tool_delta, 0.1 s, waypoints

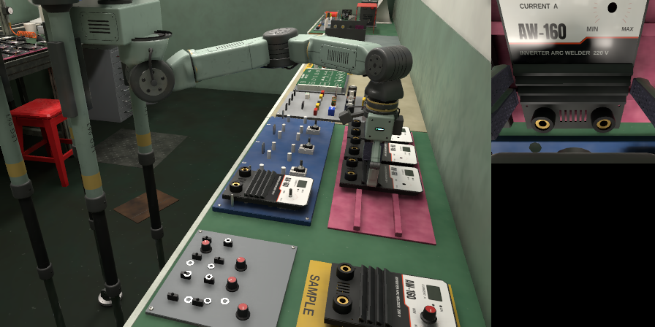R 286 434 819, 0 100 0, -27 0 -96, 117. Base. Camera 1264, 0 45 89, 100 0 0

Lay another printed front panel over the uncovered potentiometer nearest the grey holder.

R500500500500500501483 B500500500
